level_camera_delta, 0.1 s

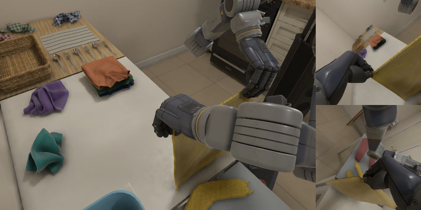R 252 371 413, -18 94 -29, 56 -15 -82, 0, tips 13 41 124, 22 50 126, 4 49 126, -13 48 122, -28 49 109. L 38 361 281, -18 96 20, 51 26 -82, 0, tips 15 -42 125, 22 -54 127, 3 -49 125, -12 -47 121, -28 -49 109. Base. Camera 1415, 0 71 70, 100 0 0

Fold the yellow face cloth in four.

R492516512498500499500t509544472i496474486m502485491r500499500l500500500 L491514512499500499500t507455471i497529485m502511494l500500500 B500500500
